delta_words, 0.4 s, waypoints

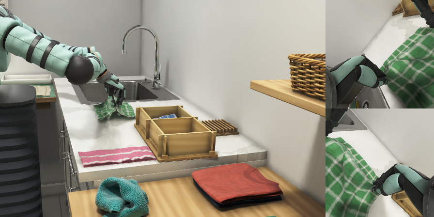R -177 382 1417, 1 100 1, 97 -1 26, 0, tips 12 29 105, 18 41 105, 4 41 106. L -222 384 1590, 1 100 -1, -97 1 -23, 0, tips 11 -29 105, 16 -41 105, 4 -41 105. Base. Camera 443, 1 27 96, 100 -3 0

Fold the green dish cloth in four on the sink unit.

R right 20 up 40 ccw 1t501514495i499493497m500495498 L right 20 up 40 ccw 1t503487496i500509497m500503498 B500500500
